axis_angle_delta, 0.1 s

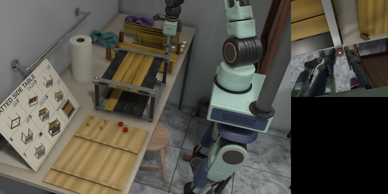R 347 -296 209, 0 0 -100, 3 -100 0, 31. Camera 135 1094 1049, 17 -76 -63, -96 -27 7

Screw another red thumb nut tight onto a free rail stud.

rotation: 0.00 0.00 1.00 25.5
